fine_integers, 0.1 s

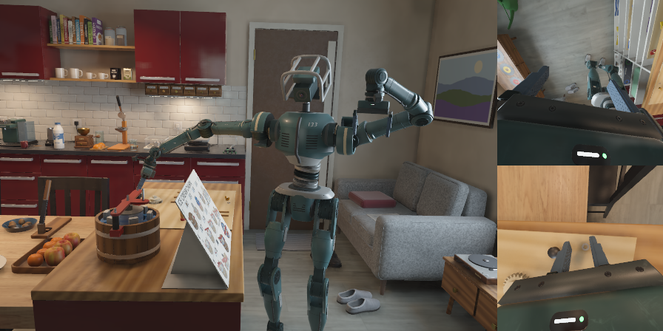R 283 -825 44, 27 -32 -91, -77 -64 0, 34. L 323 339 424, 0 0 -100, 0 -100 0, 110. Base. Camera 1783 474 564, -90 -39 -20, -41 91 3
28318,-82509,4352,26295,-12267,5727,3447,32253,33879,42421,31399,35,-6,11000,0,0,0

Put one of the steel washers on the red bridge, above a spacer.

27916,-82602,3752,26298,-12265,5726,3447,32242,33859,42441,31398,36,-6,11000,5,0,1
